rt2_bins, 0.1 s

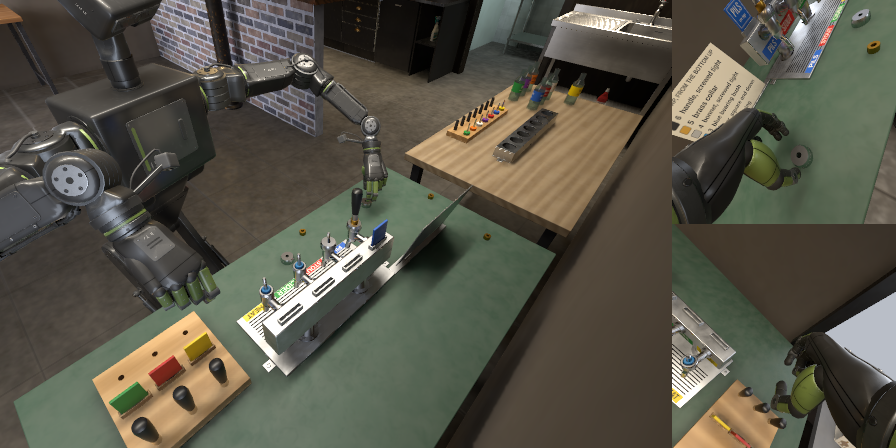R 480 -280 1138, 1 1 -100, 100 -2 1, 15, tips 17 26 106, 17 68 108, 6 43 74, -10 41 66, -22 39 59. L 471 440 858, 0 0 -100, -63 77 0, 54, tips 15 -13 124, 24 -81 125, 6 -81 125, -10 -40 66, -21 -39 59. Base. Camera 817 -446 1590, -34 64 -69, 87 49 3

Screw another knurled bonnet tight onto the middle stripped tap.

0 128 128 128 128 128 128 214 128 128 128 128 128 128 128 128 128 128 128 128 128 128 128 127 128 121 128 128 128 112 128 128 128 128 128 128 128 128 128 128 128 128 128 128 128 128 128 128
